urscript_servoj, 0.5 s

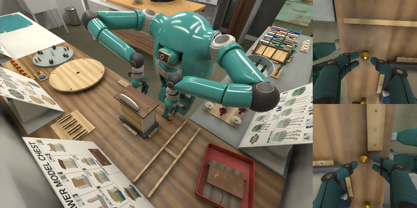R joints 108 44 -96 124 -91 68 100, 327 -48 44, 0 0 -100, -100 -2 0, 34, tips 0 -26 145, 12 25 147, -12 25 147. L joints 87 69 -81 135 -96 78 86, 324 175 43, 0 0 -100, 100 0 0, 26, tips 0 22 144, 12 -21 146, -12 -21 146. Torso joints 467. Base. Camera 728 418 668, -50 -42 -76, -66 75 1
servoj([1.8769, 0.7710, -1.6712, 2.1649, -1.5838, 1.1891, 1.7477]) # right
rq_move(187) # right
set_thumb([0.000, -0.026, 0.145]) # right
set_index([0.012, 0.025, 0.147]) # right
set_middle([-0.012, 0.025, 0.147]) # right
servoj([1.5197, 1.2022, -1.4056, 2.3553, -1.6809, 1.3602, 1.4979]) # left
rq_move(203) # left
set_thumb([0.000, 0.022, 0.144]) # left
set_index([0.012, -0.021, 0.146]) # left
set_middle([-0.012, -0.021, 0.146]) # left
set_torso([0.467])
set_base([0.000, 0.000, 0.0000])

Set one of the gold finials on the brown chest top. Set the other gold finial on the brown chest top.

servoj([1.8574, 0.7613, -1.6831, 2.1443, -1.6043, 1.1805, 1.7377]) # right
rq_move(186) # right
set_middle([-0.012, 0.025, 0.146]) # right
servoj([1.5022, 1.1866, -1.4167, 2.3454, -1.7195, 1.3545, 1.5092]) # left
rq_move(186) # left
set_thumb([0.000, 0.026, 0.145]) # left
set_index([0.012, -0.025, 0.146]) # left
set_middle([-0.012, -0.025, 0.146]) # left
